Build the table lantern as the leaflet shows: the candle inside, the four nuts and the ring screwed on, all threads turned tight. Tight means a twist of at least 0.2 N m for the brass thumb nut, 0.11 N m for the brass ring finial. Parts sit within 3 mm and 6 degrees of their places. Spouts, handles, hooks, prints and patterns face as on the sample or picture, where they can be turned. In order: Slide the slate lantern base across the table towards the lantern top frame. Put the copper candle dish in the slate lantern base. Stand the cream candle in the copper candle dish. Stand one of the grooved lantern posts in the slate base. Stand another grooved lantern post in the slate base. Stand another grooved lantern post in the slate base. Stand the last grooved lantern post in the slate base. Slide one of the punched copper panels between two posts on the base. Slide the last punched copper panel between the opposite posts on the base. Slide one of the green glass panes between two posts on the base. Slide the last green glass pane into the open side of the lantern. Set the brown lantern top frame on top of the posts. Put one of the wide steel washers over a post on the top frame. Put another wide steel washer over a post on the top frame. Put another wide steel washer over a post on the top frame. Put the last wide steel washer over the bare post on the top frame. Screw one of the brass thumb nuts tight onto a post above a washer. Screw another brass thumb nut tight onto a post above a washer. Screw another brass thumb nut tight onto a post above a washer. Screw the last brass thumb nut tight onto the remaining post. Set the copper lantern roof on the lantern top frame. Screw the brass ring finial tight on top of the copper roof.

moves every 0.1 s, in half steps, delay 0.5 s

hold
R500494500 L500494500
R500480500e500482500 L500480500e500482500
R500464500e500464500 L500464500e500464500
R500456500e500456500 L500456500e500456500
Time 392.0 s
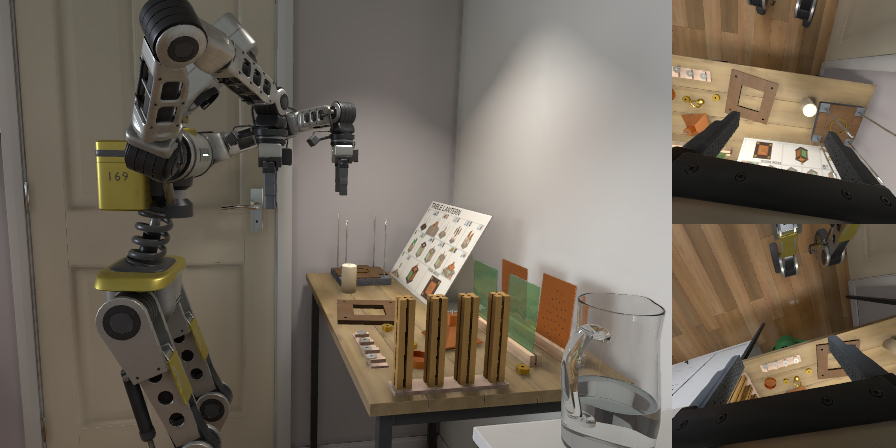C508 R468529505500600500491500600110e439454442 L507528581500600500491500600110e462478637

R500460500e500458500 L500460500e500458500
R500470500e503464501 L500470500e501464502
R500486500e503480501 L500486500
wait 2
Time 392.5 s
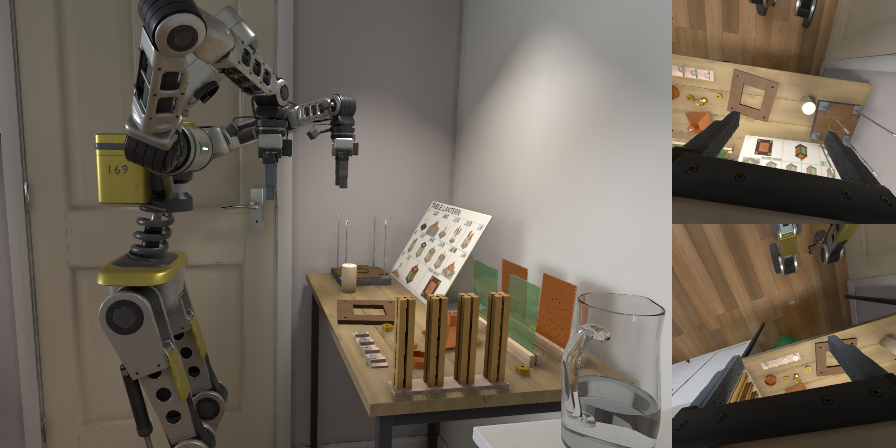C508 R468522505500600500491500600110e439448442 L507521581500600500490500600110e462471637

hold
hold
hold
B500500496
B500500487
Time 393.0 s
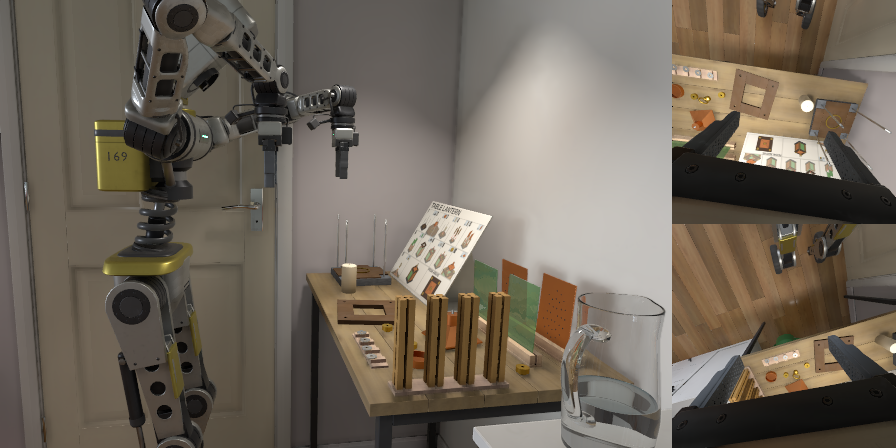C508 R468518505500600500491500600110e439443442 L507517581500600500491500600110e462467637

B500500477
R499500498 B500500468
B500500459
R499500498 L501500497 B500500451
B500500444
B500500438
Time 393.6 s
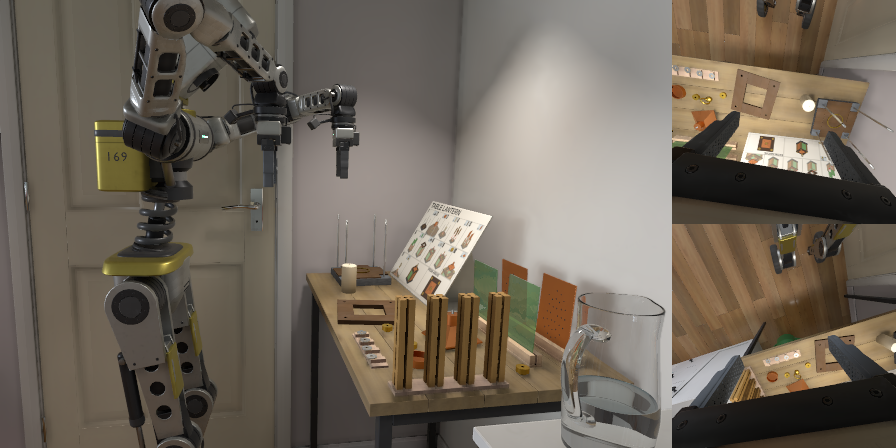C508 R468518504500600500492500600110e437443442 L508517579500600500492500600110e463467636

B500500432
B500500427
B500500424
B500500423
B500500422
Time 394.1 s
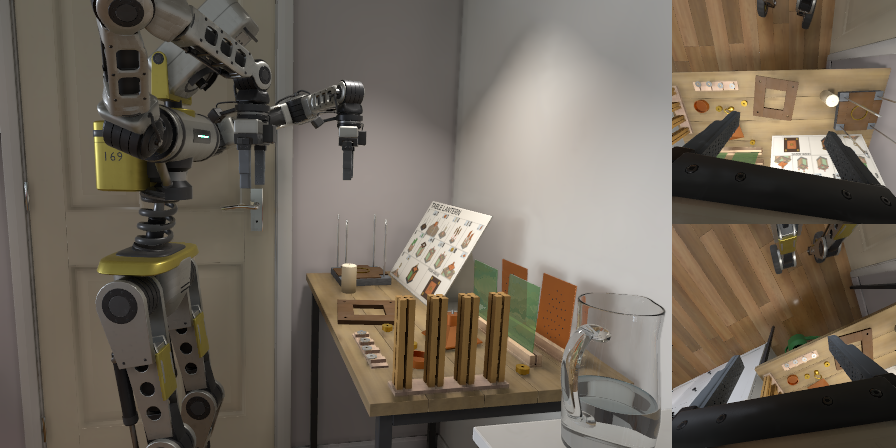C508 R458518491500600500512500599110e413443434 L512517556500600500511500599110e481467618

B500500422
B500500423
B500500426
B500500430
B500500435
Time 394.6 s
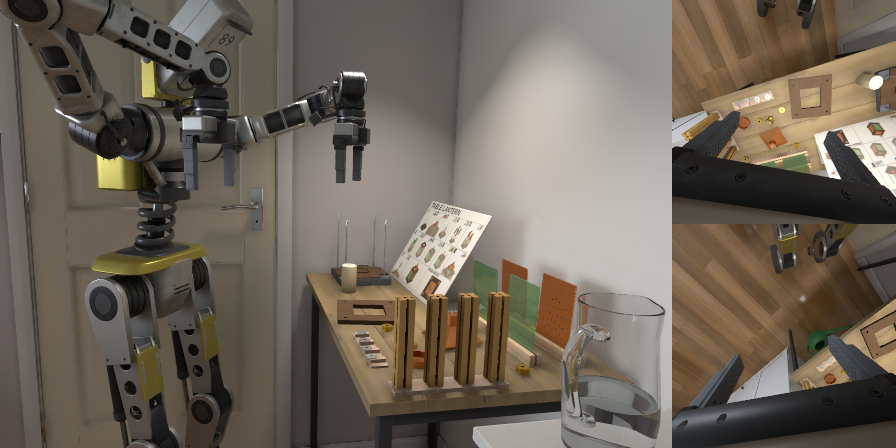C508 R439518474500600500540500592110e380443433 L510517521500600500539500592110e498467589

B500500441
B500500448
B500500456
B500500464
L501500502 B500500473
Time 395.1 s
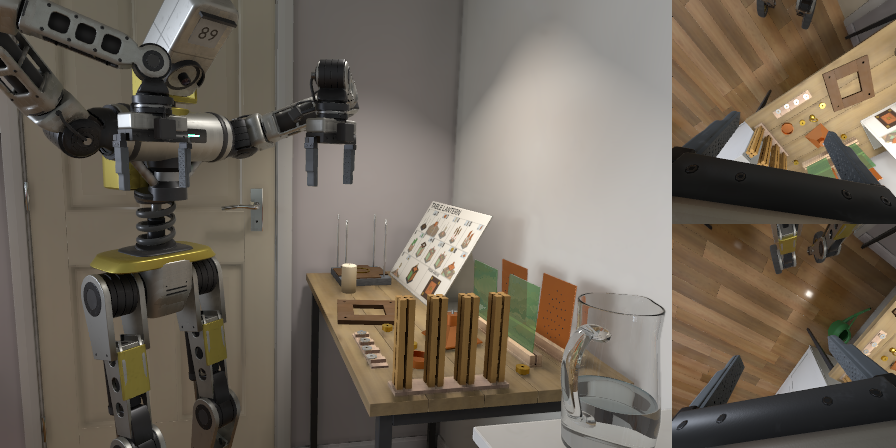C508 R419518465500600500562500578110e354443439 L500517492500600500562500578110e506467564

B500500483
R503500501 L501500502 B500500493
B504500499
B513500500
B525500500
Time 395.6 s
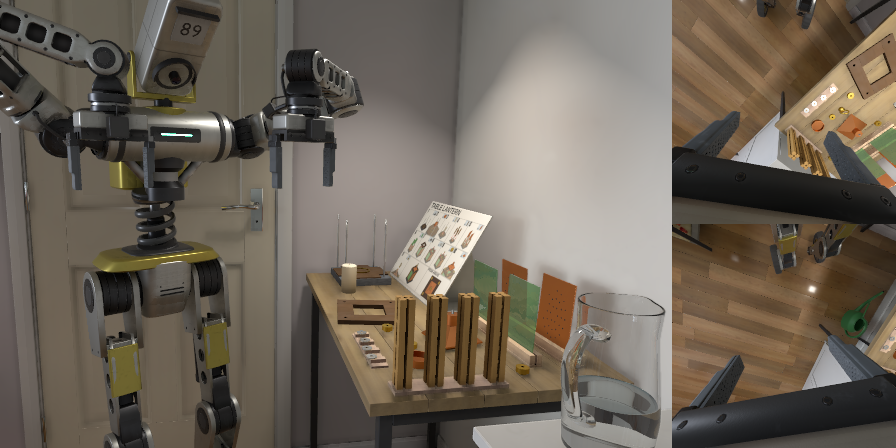C508 R402518461500600500577500564110e333443450 L487517472500600500577500564110e507467540

B536500500
B545500500
B552500500
L502500499 B558500499
B562500499
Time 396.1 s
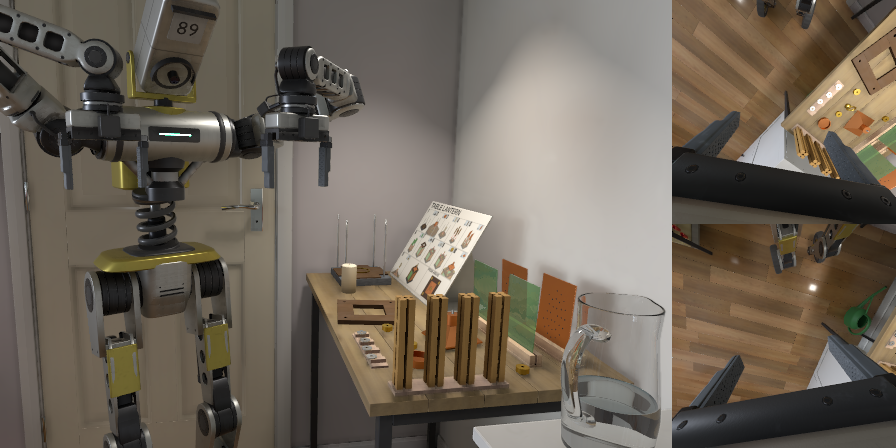C508 R402518460500600500578500563110e334443449 L486516469501600500578500563110e508467537

B564500500
B564500500
B562500500
B558500500
B552500499
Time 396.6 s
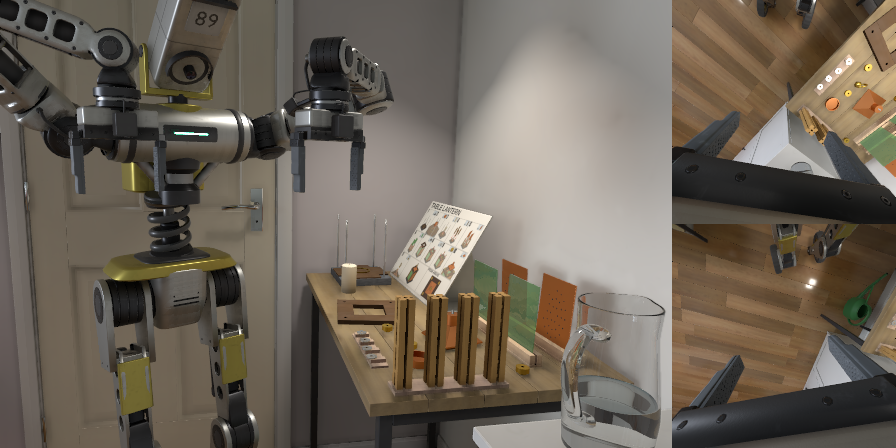C508 R418518439500600500578500563110e350443429 L503516448500600500578500563110e525467517

B545500499
B536500500
B526500500
B515500500
B505500501
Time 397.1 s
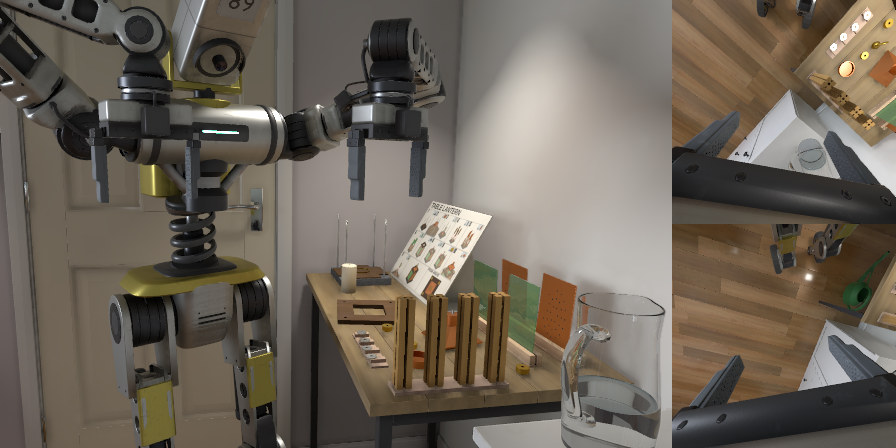C508 R440518412500600500578500563110e372443401 L525517420500600500578500563110e546467489

B500500507
B499500516
B500500527
L503502501 B500500537
B501500546
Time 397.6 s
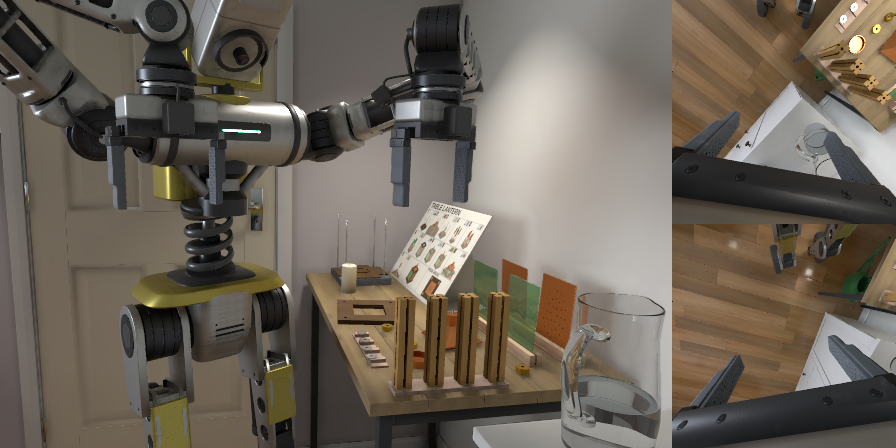C508 R452518397500600500578500562110e383443387 L536517406500600500578500563110e558467475

L501500502 B501500554
R503500501 L501500502 B500500561
B500500567
B500500572
B500500575
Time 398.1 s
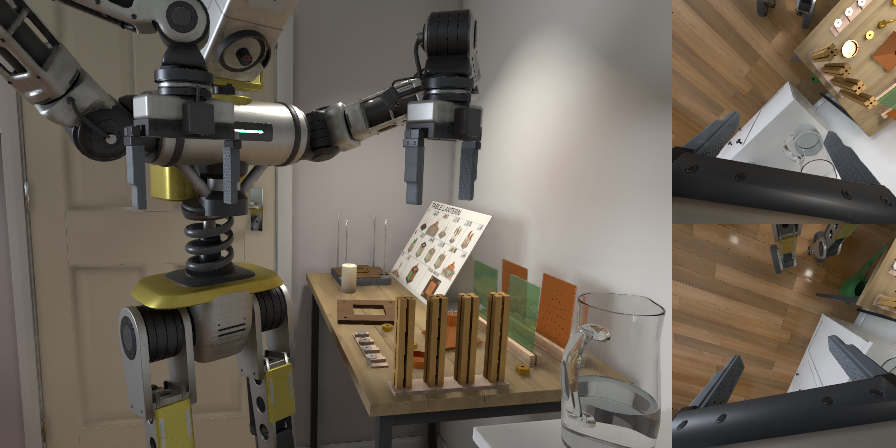C508 R458518399500600500573500568110e390443383 L541517414500600500573500568110e558467484

B500500577
L501500502 B500500577
B500500577
L500500500 B500500575
B500500571
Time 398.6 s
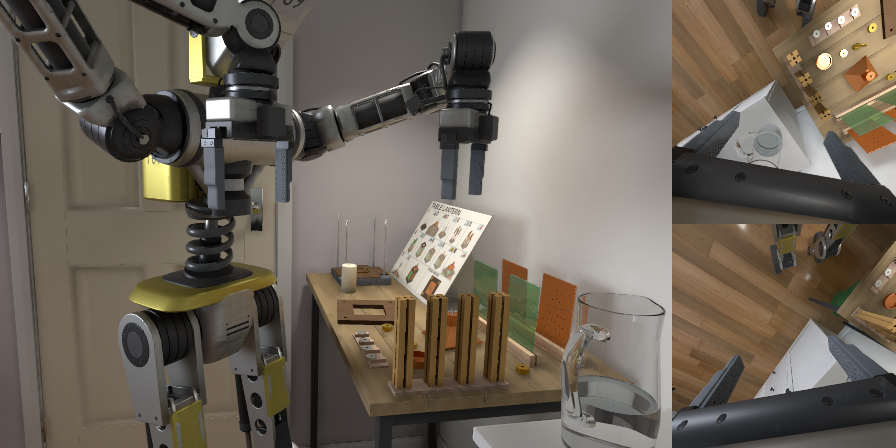C508 R478518405500600500554500584110e416443373 L555517440500600500554500584110e554467512

B500500566
B500500560
B500500553
B500500545
R499500498 B500500536
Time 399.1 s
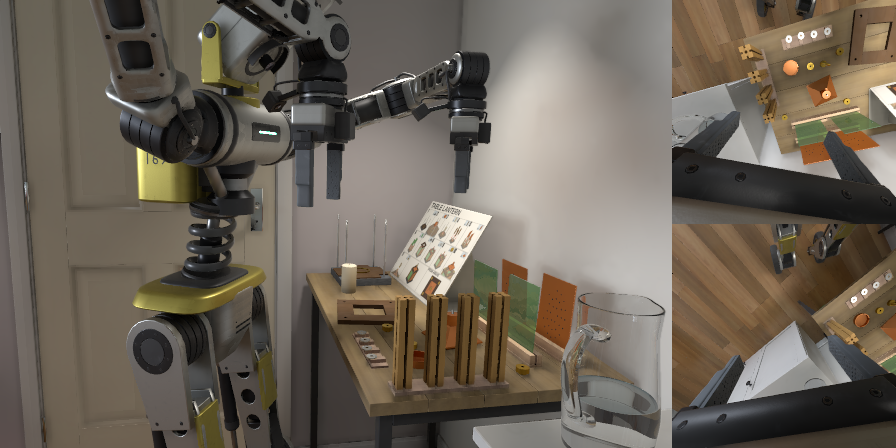C508 R502518420500600500524500597110e456443370 L563517478500600500524500597110e537467549

L501500497 B500500526
B500500516
R499500498 L501500497 B500500507
hold
hold
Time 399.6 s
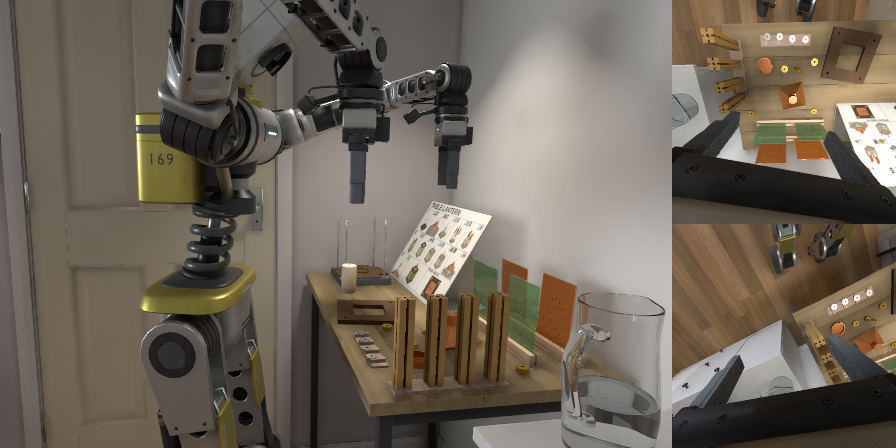C508 R513518432500600500505500600110e475443374 L562517501500600500505500600110e525467563

hold
hold
L495506508500498500500
L491512520500494500496
L483522540500490500500
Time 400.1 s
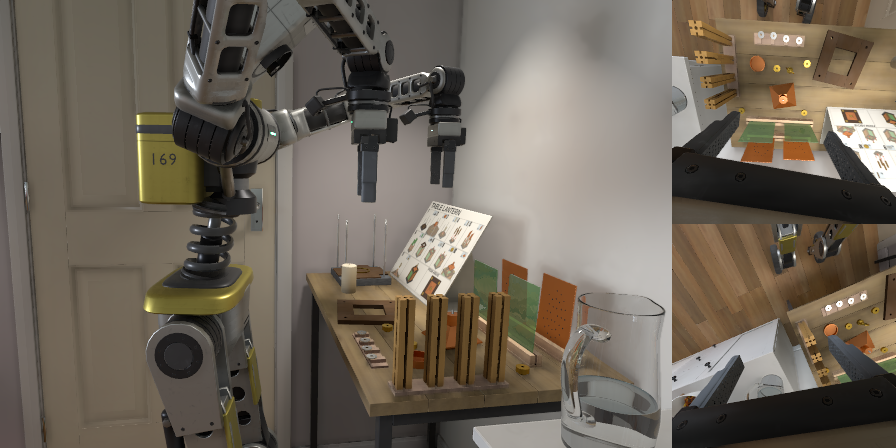C508 R515518436500600500499500600110e481443375 L561517507500600500499500600110e520467567

L476534554500486500493
L468542568500480500500
L464548576500478500496
L461550580500478500500
L464550581500478500496
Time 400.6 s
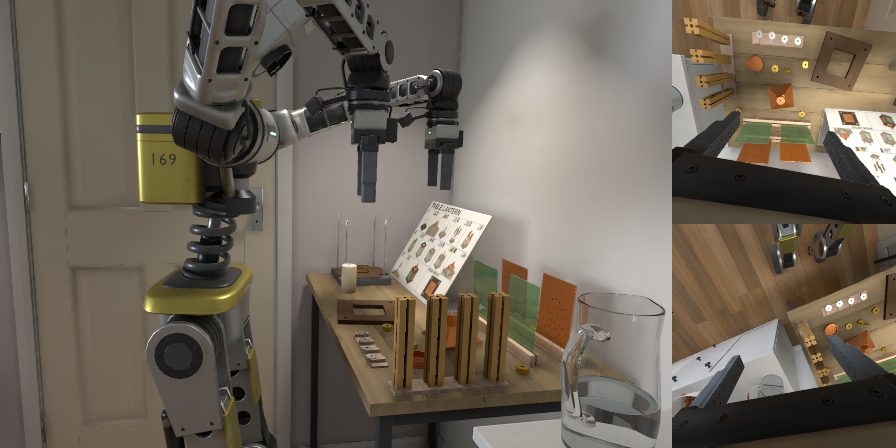C508 R515518436500600500500500600110e481443375 L559519512500600500495500600106e518468572

L464550581501478502500e442524562
L463550579501478502496e439524557
L463548579500476500500e436528551
L463550579500476500496
L463550582500478500500
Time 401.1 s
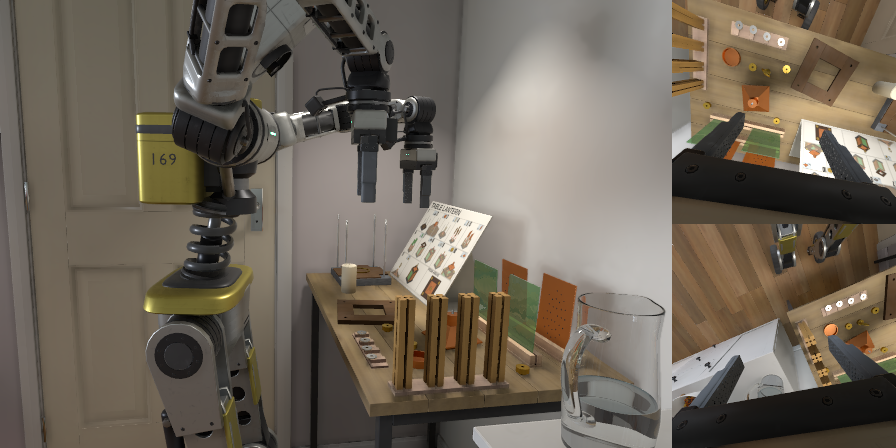C508 R515518436500600500500500600110e481443375 L549532533501600500475500597094e506476591

L463550582500478500496
L463550579501478502500
L463548579501478502496
L464548581500478500500
L464550581500478500496
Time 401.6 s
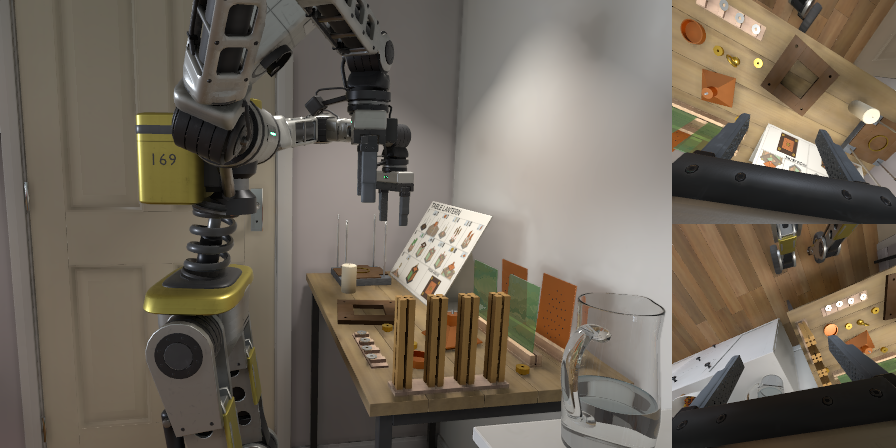C508 R515518436500600500500500600110e481443375 L539547555501600500454500589086e487484606

L463550579500478500500
L463550579500478500496
L464550581502476499500
L465548578502478499497
L468542571500480500500
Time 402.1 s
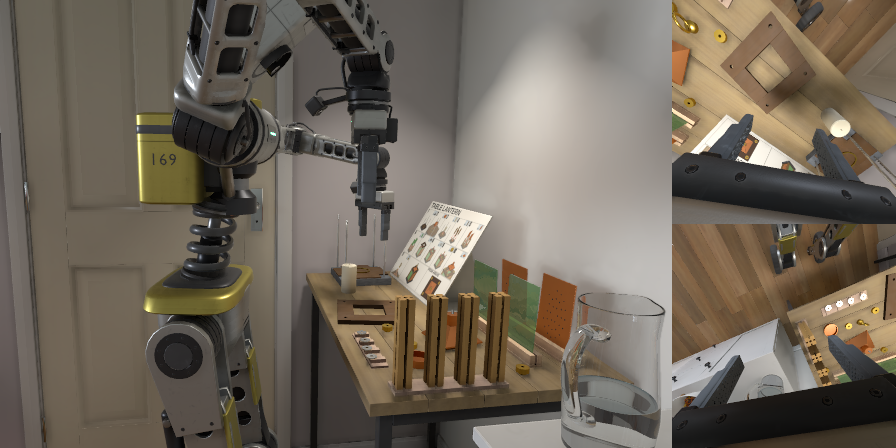C508 R515518436500600500500500600110e481443375 L528561578500600500436500577074e466492612

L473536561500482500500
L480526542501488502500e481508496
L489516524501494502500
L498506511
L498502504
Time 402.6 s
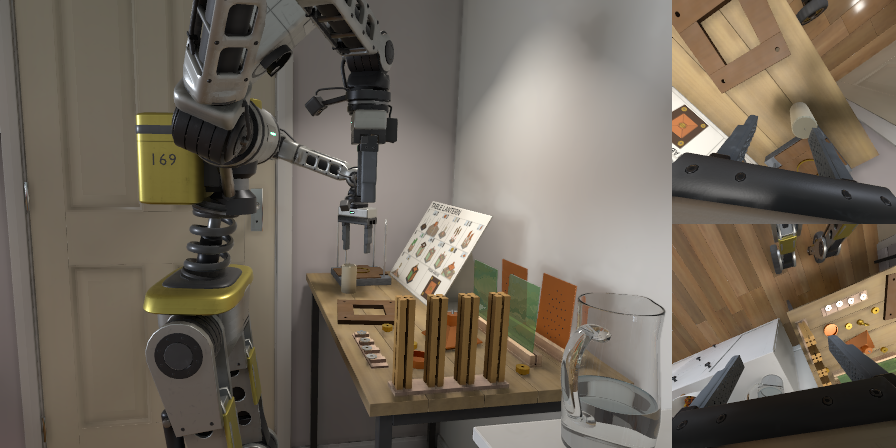C508 R515518436500600500500500600110e481443375 L518574599501600500421501562067e451494613

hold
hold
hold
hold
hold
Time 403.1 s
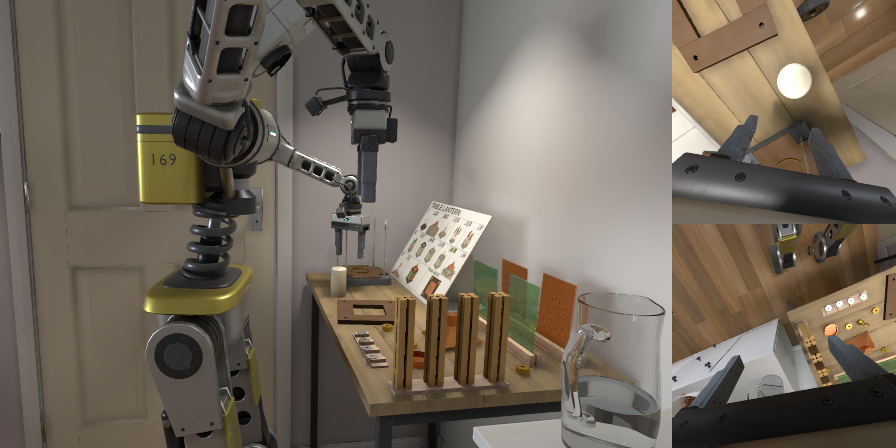C508 R515518436500600500500500600110e481443375 L515578606500600500418500557067e449495612

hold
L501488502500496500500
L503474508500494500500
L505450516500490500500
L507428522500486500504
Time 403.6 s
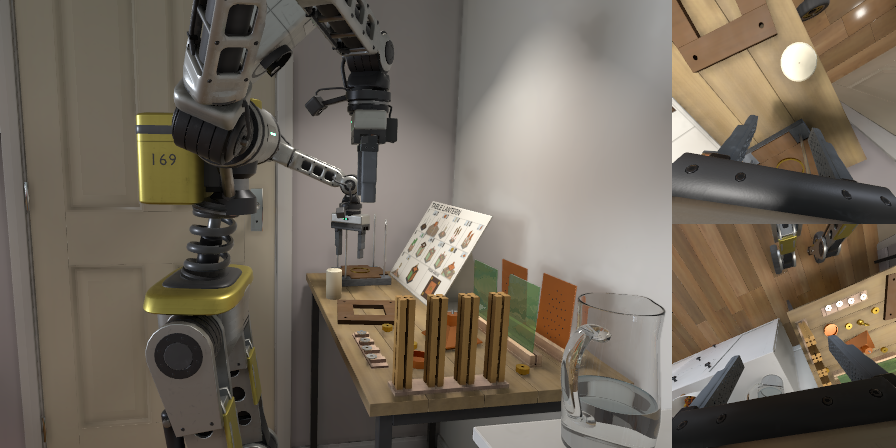C508 R515518436500600500500500600110e481443375 L515578606500600500418500557067e449495612

L508410526500484500500
L508404531500482500500
L510416537500482500500
L514436543500484500503
L519466555500486500500
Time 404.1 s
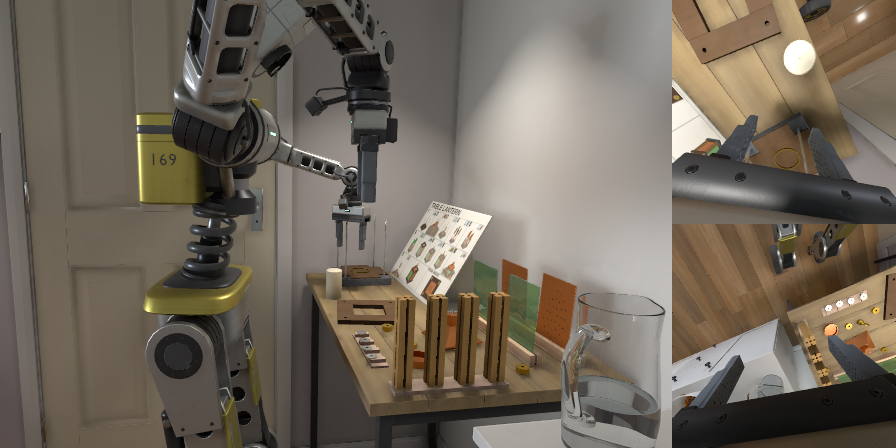C508 R515518436500600500500500600110e481443375 L516567609500600500414500551071e446495612

L520492563500486500500
L516524554500486500500
L513552542500486500504
L510576537503484501500
L511592538502482499500
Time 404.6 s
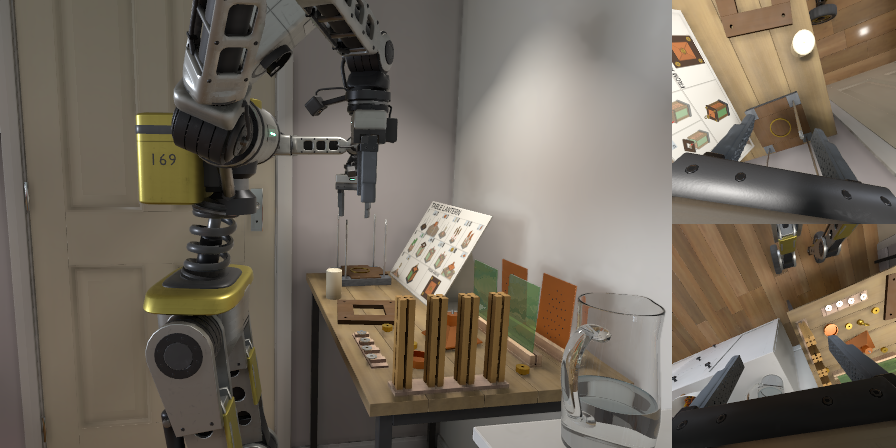C508 R515518436500600500500500600110e481443375 L519548620501600500407501536074e447494612

L511600538500482500500
L511598538500482500503
L510590534502482499500
L510578529502486499500e559506495
L507556522502490499500
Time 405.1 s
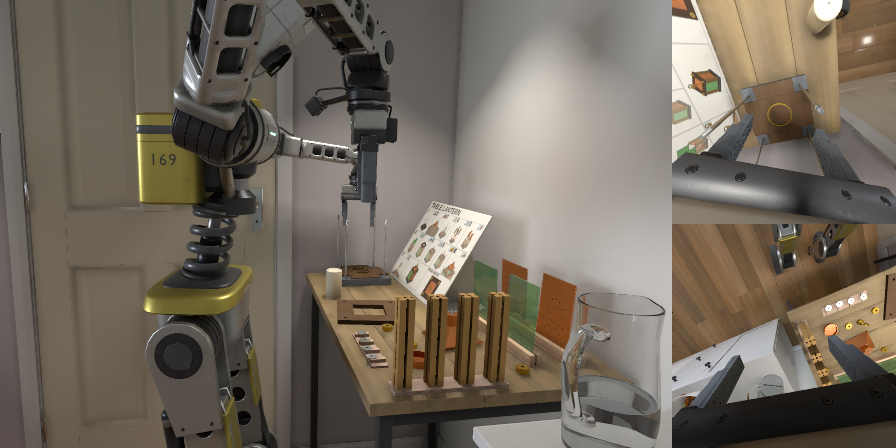C508 R515518436500600500500500600110e480443375 L523563633500600500402500522078e455493613

L506532513502494499500
L499516506500496500500
hold
hold
hold
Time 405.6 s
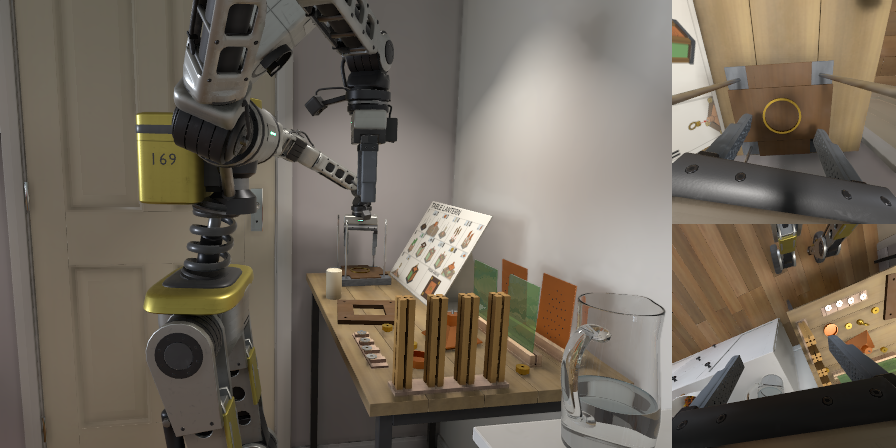C508 R515518436500600500500500600110e481443375 L526586642500600500400500507081e471495611

L500508500
L500520500500502500500
L500534500
L500542500
L500536500
L500524500
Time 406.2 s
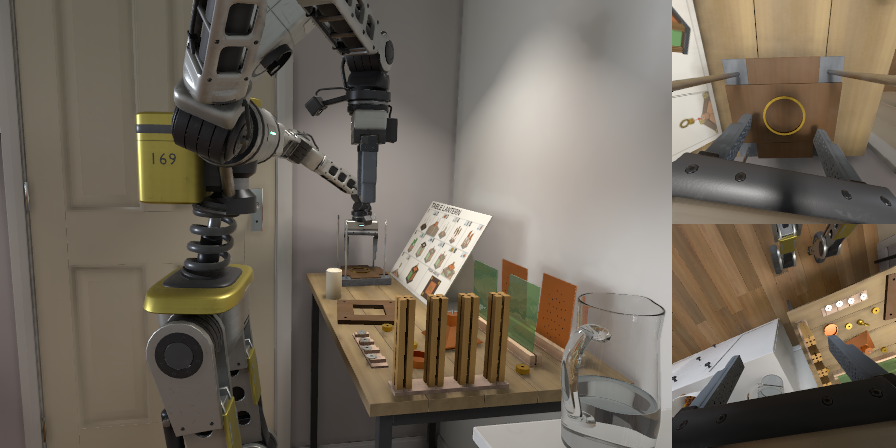C508 R515518436500600500500500600110e481443375 L526588643500600500400500505081e473496611

L500510500
hold
L500500500
hold
L500500500500500500472
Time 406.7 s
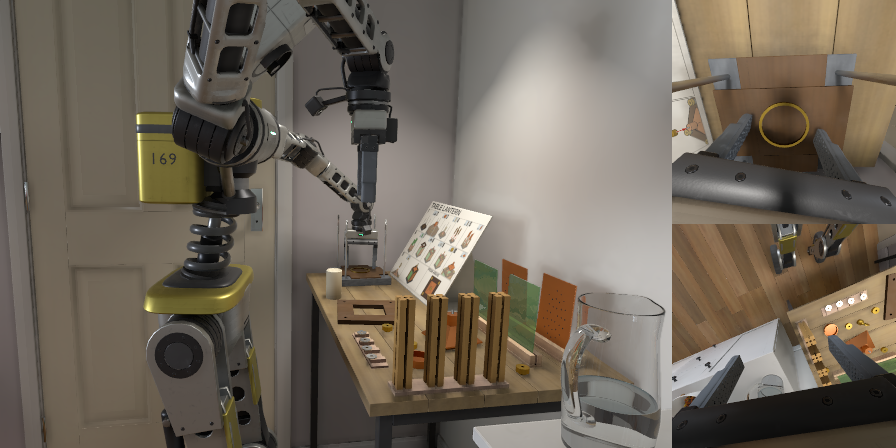C508 R515518436500600500500500600110e481443375 L526597643500600500400500506081e478500609

hold
hold
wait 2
L500500500
hold
hold
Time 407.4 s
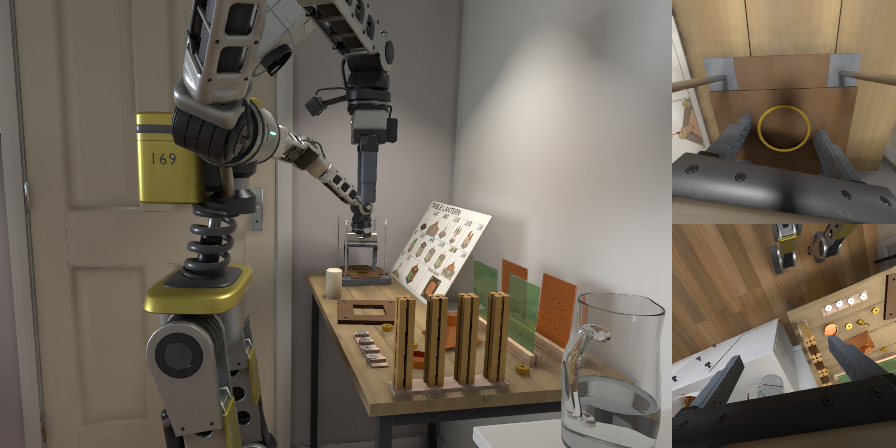C508 R515518436500600500500500600110e481443375 L526598642500600500400500507081e478500609

L501500494
L504500488
L506500472
L509500456
L514498438
L520498428
L523498425
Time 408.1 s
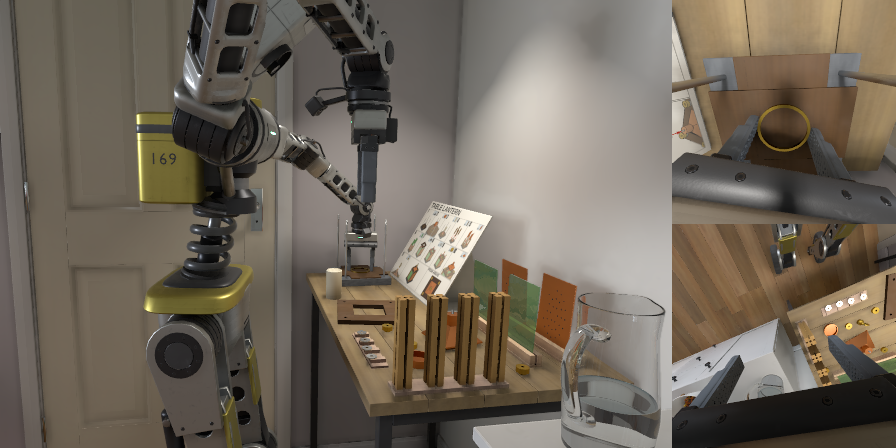C508 R515518436500600500500500600110e481443375 L526598642500600501400500506065e478500609

L526498423
L527498432
L509502456
L503500479
hold
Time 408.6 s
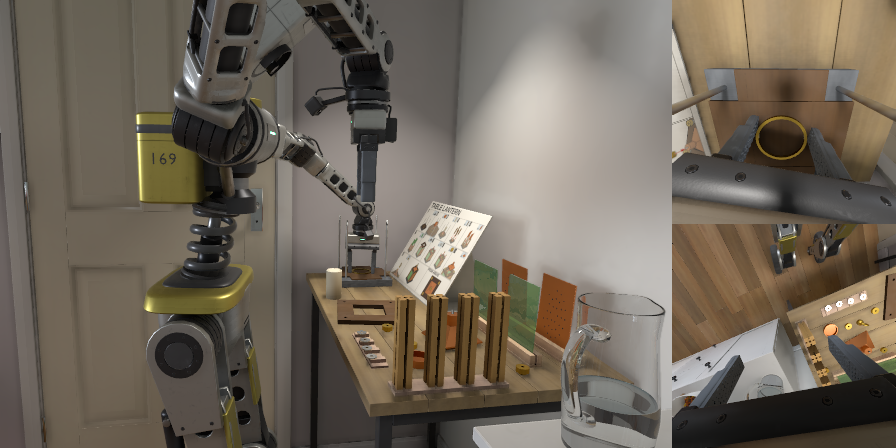C508 R515518436500600500499500600110e481443376 L526598633500600502400499505062e475498610

L502500499
hold
L500498500500500500460
L497490502500500500460
L494480506500498500460
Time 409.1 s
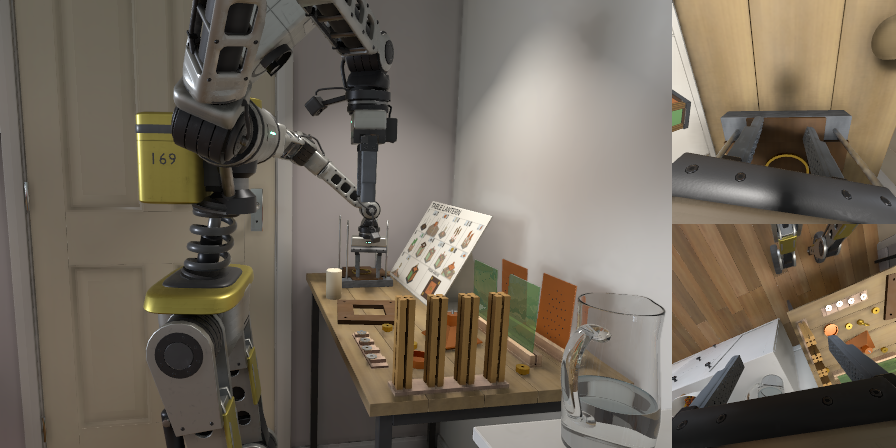C508 R515518436500600500500500600110e481443375 L531598620500600500400500506053e476497610

L494482523500484500500
L491490542498472501500
L491496551498470501500
L492500553500474500500
L492506543500484500500
L494512530
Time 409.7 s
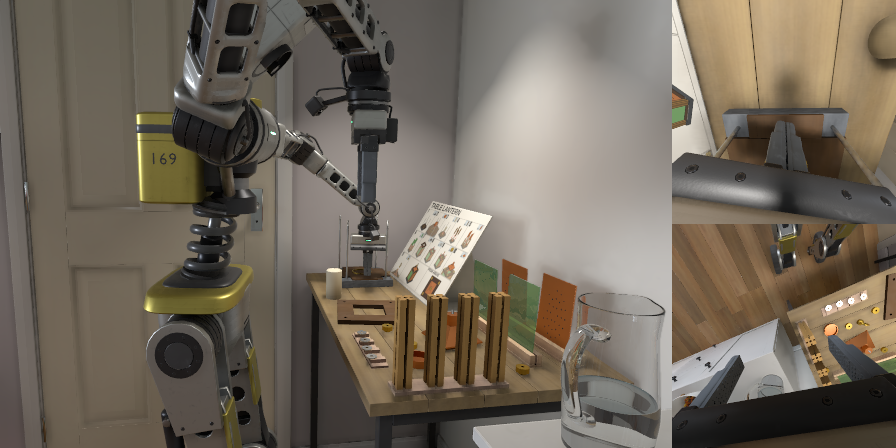C508 R515518436500600500500500600110e481443375 L530595621501600500400501506000e474496611

L497518517
L499518506
L500512500
L500504500
hold
